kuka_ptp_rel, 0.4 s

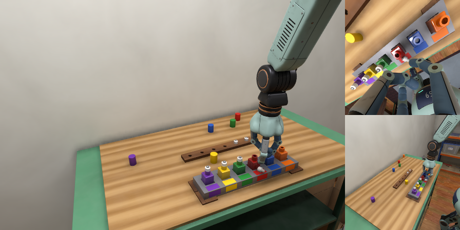R joints 5 15 135 5 22 147, 346 -27 957, 5 2 -100, -91 -40 -6, 33, tips 0 25 111, 22 13 146, -21 12 146. Torso joints 316. Base. Camera -115 401 1376, 87 -27 -42, -33 -94 -6

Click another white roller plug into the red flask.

PTP_REL {A1 -0.09, A2 4.02, A3 -0.26, A4 0.74, A5 -3.81, A6 0.09}
GRIP(35.1)
SET_thumb({thumb_x 0.0, thumb_y 0.8, thumb_z -4.4})
